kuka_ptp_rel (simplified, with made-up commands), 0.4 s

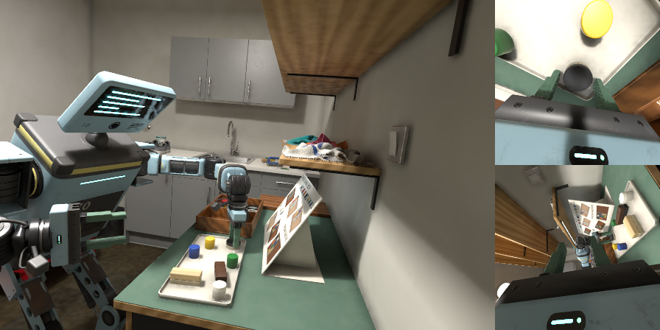R joints 110 85 -83 128 19 11 -25, 506 -230 1012, 60 80 1, 0 0 -100, 44. L joints 123 38 -90 88 -90 91 -93, 580 219 834, -1 1 -100, -61 79 1, 64. Torso joints 312. Base. Camera 959 -644 1259, -37 92 -15, 92 39 9

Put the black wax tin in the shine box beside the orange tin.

R: PTP_REL {A1 -0.04, A2 -0.02, A3 -0.01, A4 -0.02, A5 0.06, A6 0.00, A7 -0.09}
L: PTP_REL {A1 -0.68, A2 -0.07, A3 -0.49, A4 -0.13, A5 -0.49, A6 -0.93, A7 -0.06}
